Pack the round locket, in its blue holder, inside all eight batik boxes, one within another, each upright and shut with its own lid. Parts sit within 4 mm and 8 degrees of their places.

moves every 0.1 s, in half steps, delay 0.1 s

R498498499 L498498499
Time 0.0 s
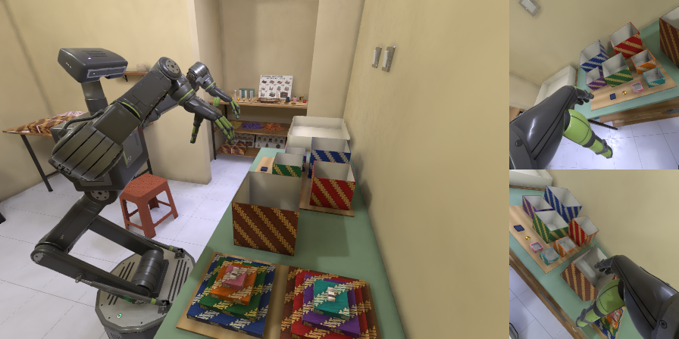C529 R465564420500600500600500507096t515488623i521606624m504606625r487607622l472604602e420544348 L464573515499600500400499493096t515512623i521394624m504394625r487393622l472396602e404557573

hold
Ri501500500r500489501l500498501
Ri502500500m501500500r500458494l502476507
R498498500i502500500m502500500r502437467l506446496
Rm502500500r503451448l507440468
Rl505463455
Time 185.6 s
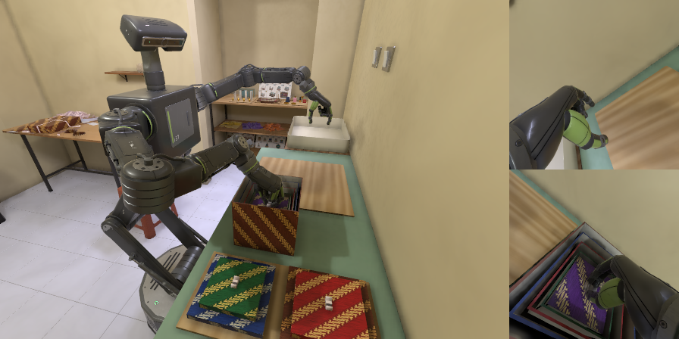C529 R512614405503600502598498480009t515535624i523560625m506559625r490540558l479538554e448558341 L575577509500600500403500525043t515493625i515414626m506456575r490460566l479461560e490533561

R498492501t500497500i500504500m500504500l501501500
R497484499t500496500i500505500m500505500l501500500
R497474499t500496500i500503500m500503500r500500501
R499454498r500500503l500500502
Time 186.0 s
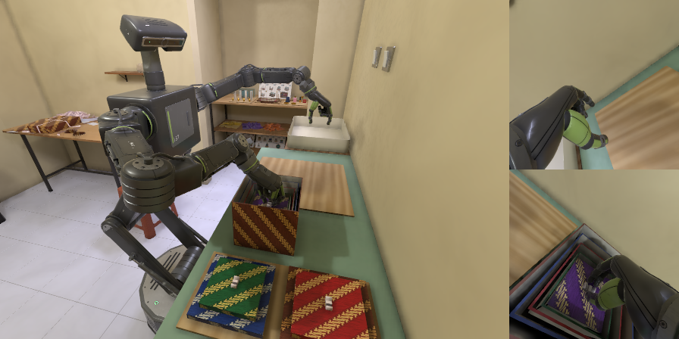C529 R512612405502600502598498480017t515532625i523564626m506563625r490540558l479539554e448558341 L575577509500600500403500525043t515493625i515414626m506456575r490460566l479461560e490533561

R499434498r500499504l500500502
R499416498l500501504
R497408495r500501504e494446499
R490416480r500501504l500501503e483454492
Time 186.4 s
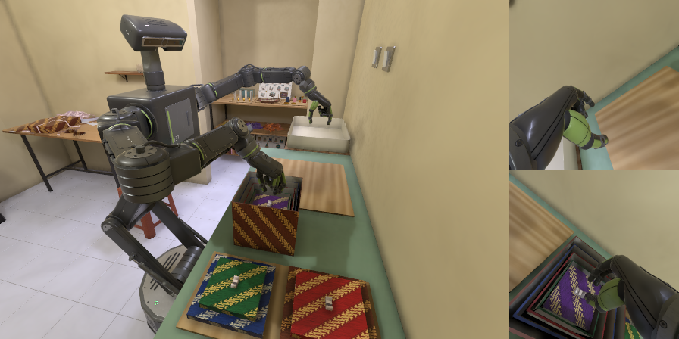C529 R512599405503600502598498480021t515529625i523565626m506564625r490539562l478539556e448551341 L575577509500600500403500525043t515493625i515414626m506456575r490460566l479461560e490533561

R483432461
R477460444501502502500r500500502l501500501
R470490429499502503500
R467514421
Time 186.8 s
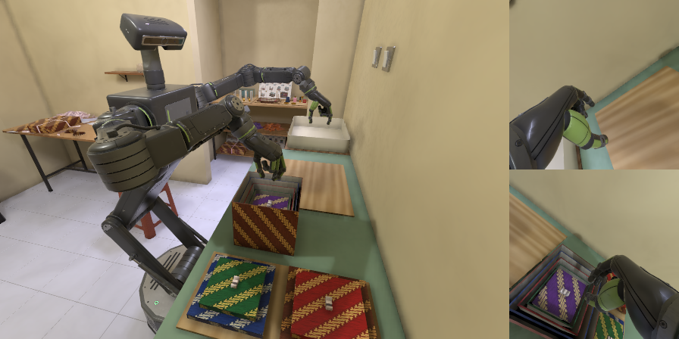C529 R509585397502600502598498480021t515529625i523565626m506564625r490540566l478540559e441544337 L575577509500600500403500525043t515493625i515414626m506456575r490460566l479461560e490532561

R466534420
R467544417
R464546416499502503500
R465550418
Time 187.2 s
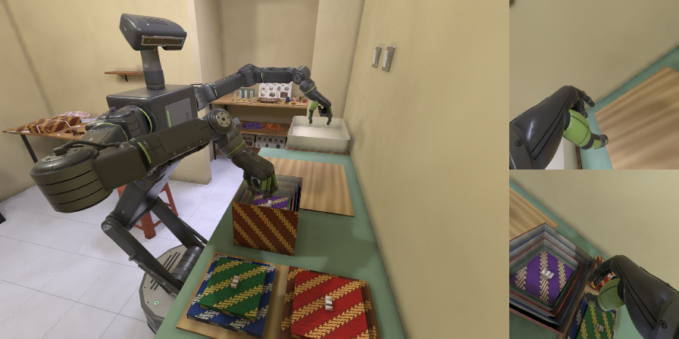C529 R502591380502600501598499479021t515529625i523565626m506564625r490540566l479539560e422549329 L574577508500600500403500525043t515493625i515414626m506456575r490460566l479461560e490532561

R468556423
R469558425
R468558426
R468558426500502500500
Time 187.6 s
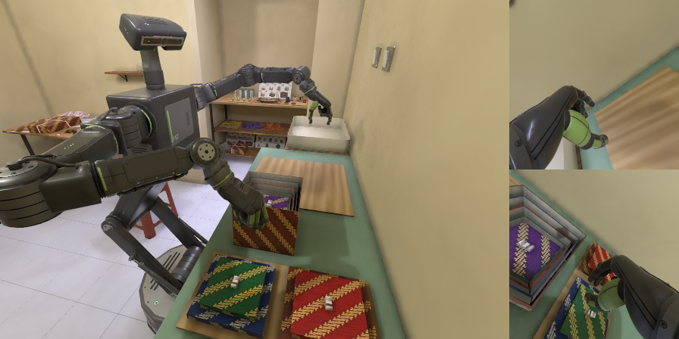C529 R495603362500600501598500479021t515529625i523565626m506564625r490540566l479539560e404553327 L574577508500600500403500525043t515493625i515414626m506456575r490460566l479461560e490532561

R470558429
R474558440
R480554456498500501500
R488546477
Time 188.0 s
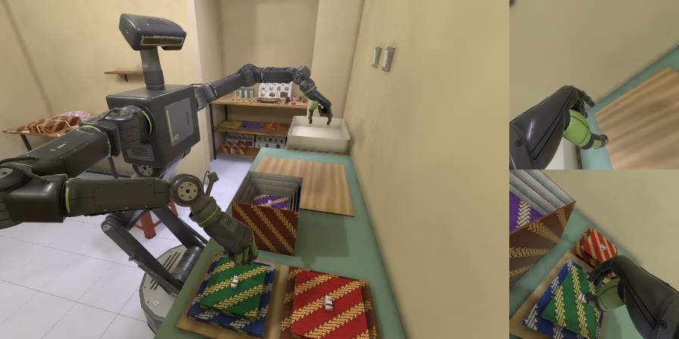C529 R489617347500600501598500478021t515529625i523565626m506564625r490540566l479539560e393554327 L574577508500600501403500525043t515493625i515414626m506456575r490460566l479461560e490532561

R496536493
R498522501
R498510501
hold
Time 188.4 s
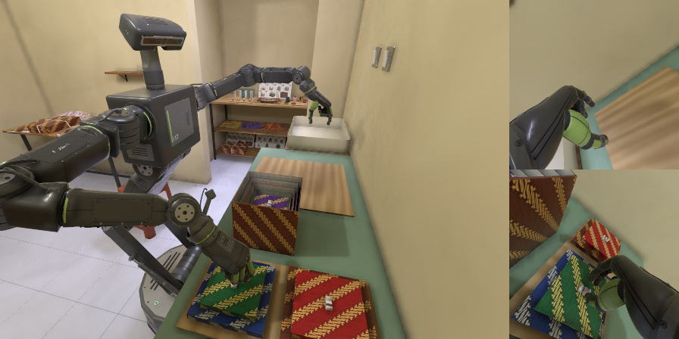C529 R488625344499600501598501478021t515529625i523565626m506564625r490540566l479539560e393555327 L575577508500600501403500525043t515493625i515414626m506456575r490460566l479461560e490532560

hold
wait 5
R499498503
hold
hold
